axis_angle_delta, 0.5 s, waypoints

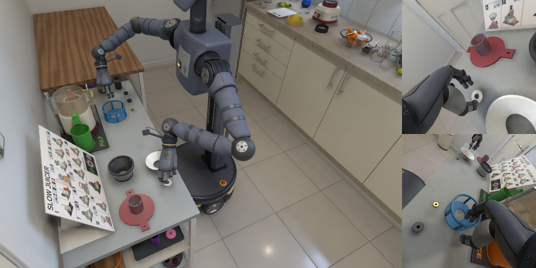R 456 -269 845, 0 0 -100, 12 99 0, 36, tips 15 21 125, 24 72 125, 6 72 126, -10 40 66, -21 39 59. L 366 362 798, 0 0 -100, -51 -86 0, 36, tips 15 -21 124, 24 -72 125, 6 -72 125, -10 -40 66, -21 -39 59. Base. Camera 560 1033 1718, -34 -63 -69, -90 44 4

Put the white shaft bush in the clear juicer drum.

right position: 0.0 0.0 0.0; rotation: -0.38 0.41 -0.83 0.1; gripper: 3.6; thumb: 0.0 0.0 0.0; index: 0.0 0.1 0.0; middle: 0.0 0.0 0.0; ring: 0.0 0.0 0.0; little: 0.0 0.0 0.0
left position: -0.4 0.5 -0.4; rotation: -0.19 0.19 0.96 0.8; gripper: 4.1; thumb: 0.0 0.4 0.0; index: 0.0 -0.5 0.0; middle: 0.0 -0.5 0.0; ring: 0.0 0.0 0.0; little: 0.1 0.0 0.0
base: 0.0 0.0 0.0
